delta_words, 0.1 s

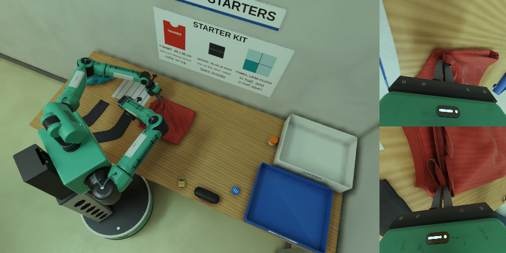R -287 1449 825, 42 89 -16, 80 -45 -41, 5. L -177 1450 1021, 43 88 -18, 78 -47 -41, 4. Base. Camera 2303, 2 88 48, 100 -3 0

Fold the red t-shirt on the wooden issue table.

R right 0 tipaway 0 open 13 L right 0 tipaway 0 open 15 B500500500
